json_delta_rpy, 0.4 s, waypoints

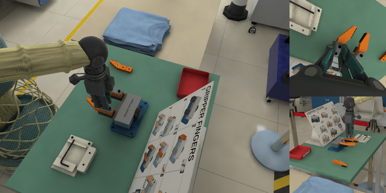R 761 -27 119, 0 -1 -100, -17 99 -1, 16. Camera 1060 -401 787, -21 55 -81, 92 38 2

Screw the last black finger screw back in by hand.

{"arm": {"position": {"x": -14.5, "y": -10.7, "z": 0.0}, "rotation": {"roll": 0.5, "pitch": 0.5, "yaw": 50.9}}}
